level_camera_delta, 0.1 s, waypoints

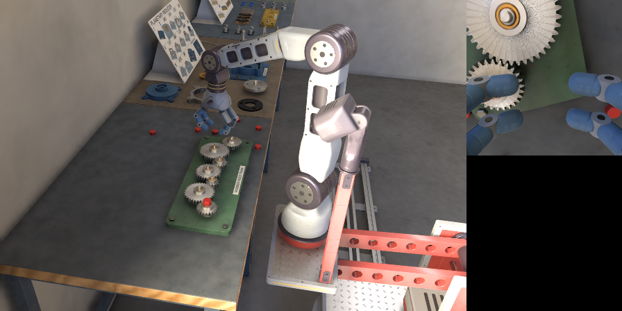R -33 753 1288, 0 100 -1, -91 0 42, 41, tips 19 -28 130, 18 28 130, -18 28 130, -18 -28 130. Base. Camera 826, 2 55 83, 100 -3 0

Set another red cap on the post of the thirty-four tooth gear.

R502507553501502500501t500499500i500500500m500500500r500500500 B500501500
